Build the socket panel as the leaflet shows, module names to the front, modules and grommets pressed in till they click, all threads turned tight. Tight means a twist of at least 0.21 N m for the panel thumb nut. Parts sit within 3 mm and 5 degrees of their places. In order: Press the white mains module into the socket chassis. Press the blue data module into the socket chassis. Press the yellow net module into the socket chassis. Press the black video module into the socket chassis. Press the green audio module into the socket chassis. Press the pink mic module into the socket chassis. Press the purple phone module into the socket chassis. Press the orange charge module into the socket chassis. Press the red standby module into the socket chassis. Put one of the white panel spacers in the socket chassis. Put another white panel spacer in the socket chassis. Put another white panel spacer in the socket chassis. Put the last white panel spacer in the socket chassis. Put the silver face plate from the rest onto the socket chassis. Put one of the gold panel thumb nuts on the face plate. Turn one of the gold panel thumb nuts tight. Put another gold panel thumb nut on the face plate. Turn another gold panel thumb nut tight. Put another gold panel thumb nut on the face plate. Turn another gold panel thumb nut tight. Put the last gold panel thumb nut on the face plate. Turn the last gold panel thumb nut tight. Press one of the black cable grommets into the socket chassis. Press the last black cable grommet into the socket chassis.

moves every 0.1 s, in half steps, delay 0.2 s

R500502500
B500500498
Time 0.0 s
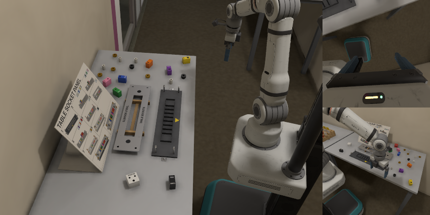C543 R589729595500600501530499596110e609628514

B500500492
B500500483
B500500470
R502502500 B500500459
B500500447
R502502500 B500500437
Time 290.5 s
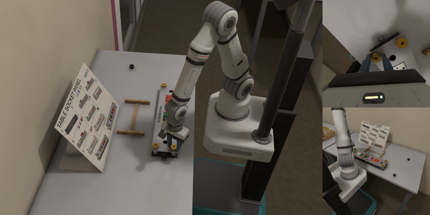C543 R519775477500600499407500536034e554634504

R500502500500372502500
R500502500500374502500
R500502500500374500500
R500502500500390500466
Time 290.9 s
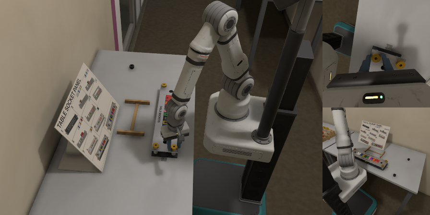C543 R519775477499600499414499449034e554634504

R500502500500472500500
R502502500500564500500
R500502500500616500500
R500502500500628500500
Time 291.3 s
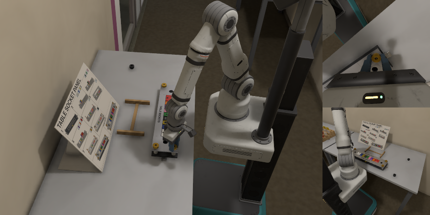C543 R519775477499600499428499430027e554634503

R500502500500628500500
R500502500500626500500
R500502500500626500500
R500502500500626500500
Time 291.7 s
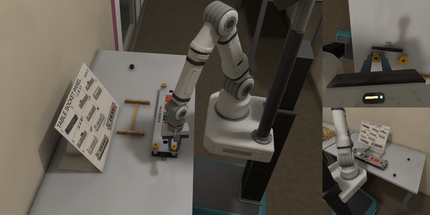C543 R519775477499600499401499512027e554634503

R500502500500628500500
R500502500500620500500
R498502500500586500500
R498502500500548500500
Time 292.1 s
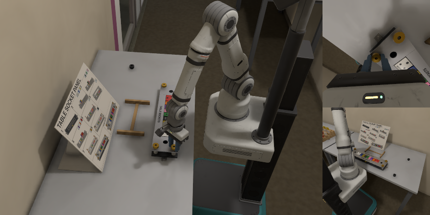C543 R519775477499600500447500584027e554634503

R498502500500526500500
R498502500500520500500
R498502500500520500500
R498502500500522500500
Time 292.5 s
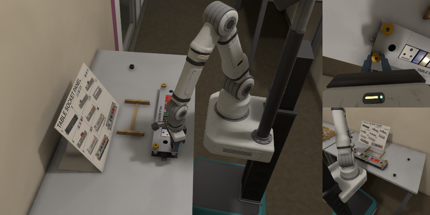C543 R519775477499600500471500596027e554634503

R498502500500536500500
R498502500500552500500
R498502500500562500500
R498502500500562500500
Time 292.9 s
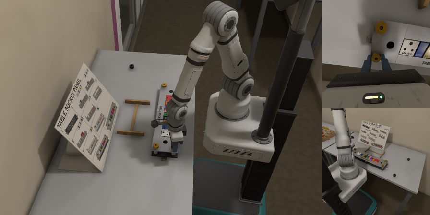C543 R519775477499600500496500600027e554634503

R498502500500562500500
R498502500500562500500
R498502500500564500500
R498502502500564500500
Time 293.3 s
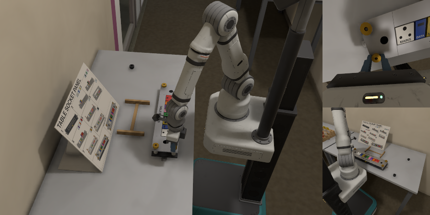C543 R519775477499600500539501592027e554635503

R498502502500564500500
R498502502500562500500
R498502502500562500500
R500502502500558500500
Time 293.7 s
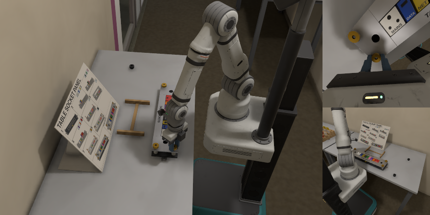C543 R519775477500600500576501566027e554635503

R500502502500538500500
R500502502500516500500
hold
hold
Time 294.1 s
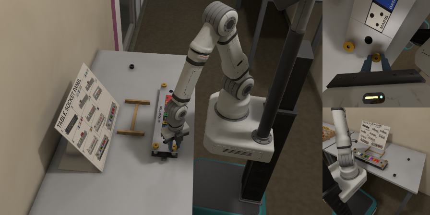C543 R519775477499600500591501542027e554635503

R500502502500524500500
R500502502500548500500
R500502502500562500500
R500502502500562500500
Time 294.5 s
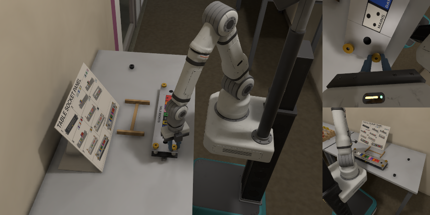C543 R519775477500600500596501526027e554635503

R500502502500562500500
R500502502500562500500
R500502502500564500500
R500502502500564500500
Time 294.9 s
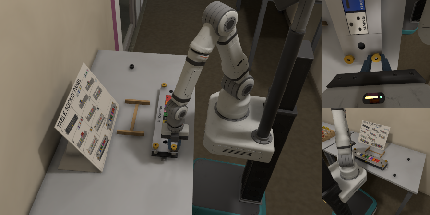C543 R519775477500600499598500483027e554635503

R500502500500490500500
hold
hold
hold
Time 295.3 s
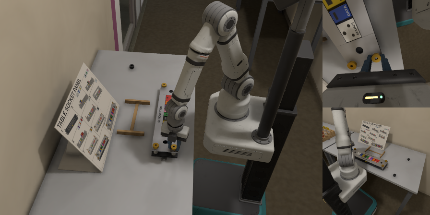C543 R519775477500600499597500476026e554635503

hold
R500502502500510500500
R500502502500518500500
R500502502500522500500
R500502502500522500500
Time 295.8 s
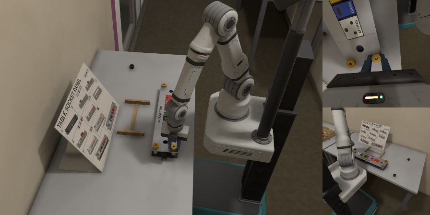C543 R519775477499600499596500472026e554635503

R500502502500516500500
hold
hold
R500502500500500500500
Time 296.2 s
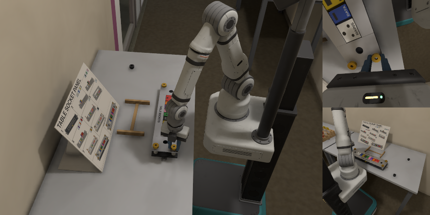C543 R519775477499600499594500465026e554635503

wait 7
R500502500500500500513
hold
R500502500500502500500
hold
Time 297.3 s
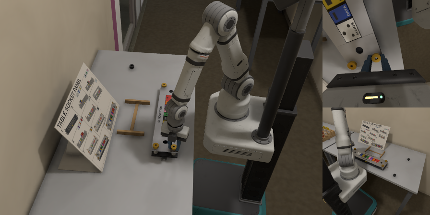C543 R519775477499600499594500466026e554635503

hold
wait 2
R500490500500502500500
R500474500500500500500
R500458516
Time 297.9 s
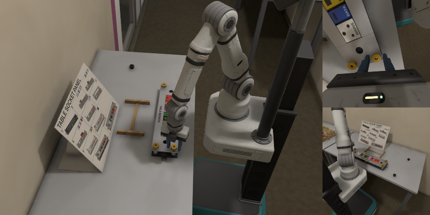C543 R519775477499600499594500465039e554634504

R497450540500498500500
R495454576
R495466610500498500508
R496480632
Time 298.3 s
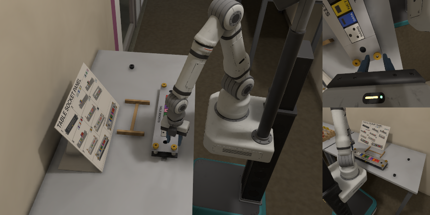C543 R519766482499600499594500466039e563629513

R497488641
R501494641502498500500
R503500641
R507504640
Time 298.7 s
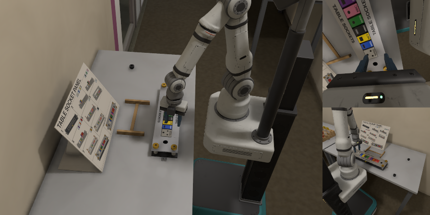C543 R518761509499600498594500466047e570626525

R509506640
R511508640502498500500
R515510641
R517514641
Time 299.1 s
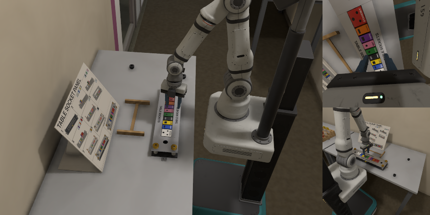C543 R519761538499600499594500467047e571626533

R521516642
R523518640502498498500
R526520638
R529524639
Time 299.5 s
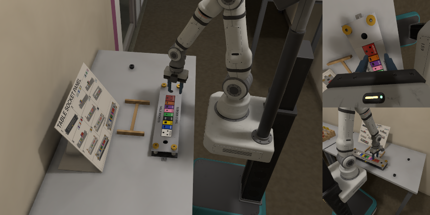C543 R523764567499600499595501468047e567628544

R532526637504498500500
R534530635
R537534629
R534540615
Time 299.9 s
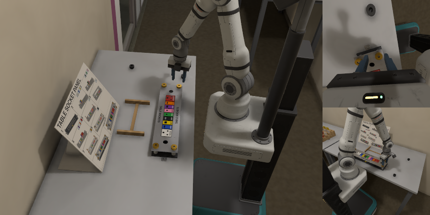C543 R529768594499600500595501469047e564632560

R529542594502498498500
R520538565
R512534536
R504524515
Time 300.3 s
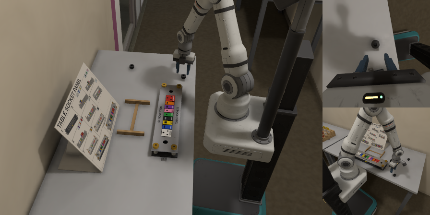C543 R536775616500600500595500470047e562639575

hold
hold
hold
R500512500
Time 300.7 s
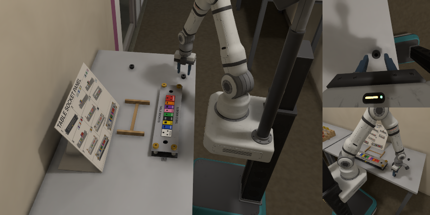C543 R537778619500600501595500470047e562641577

R500522500
R500528500500500502500
R500524500500500502460
R500518500500500500460
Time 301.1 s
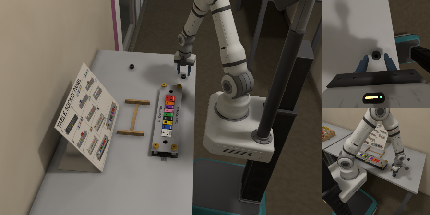C543 R537782619499600501595501470047e560643579

R500512500500500500460
R500506500500500500460
hold
hold
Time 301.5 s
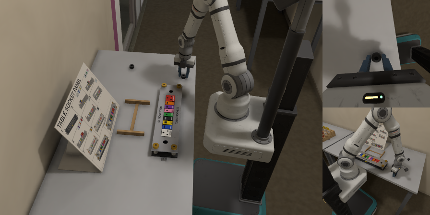C543 R537784619499600501595501470028e560644581

hold
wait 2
R498484498
R497464492
R484444464
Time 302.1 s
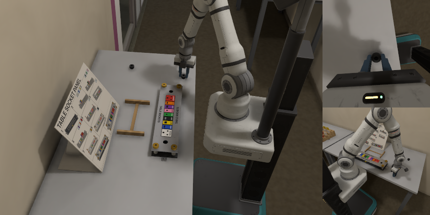C543 R537784619499600500595501470028e560643580

R470436430
R456438400
R449448385
R446466377
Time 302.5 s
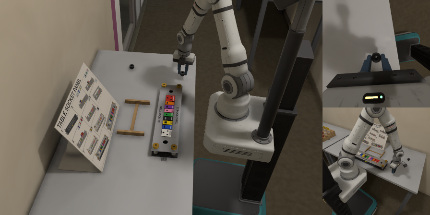C543 R533772610499600501595501470028e563635565

R446482377
R454506394
R464524417498498502500
R478534451
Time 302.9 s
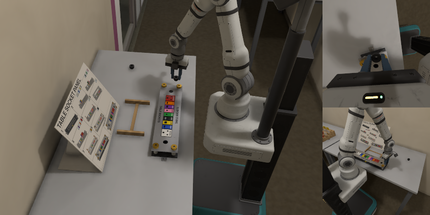C543 R522765585499600501595501470028e562630551

R491532477
R499520494
hold
hold
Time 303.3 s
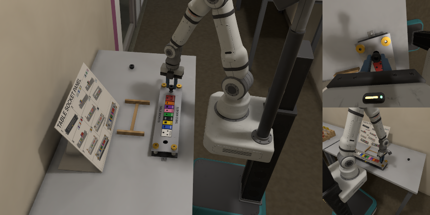C543 R518771576499600500596501471028e557632551

hold
R500506502
R500508502
R500512502
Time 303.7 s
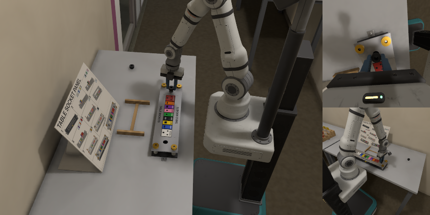C543 R518772576499600500596501471028e557632551

R500512500
R500514500
R500514500
R500514500
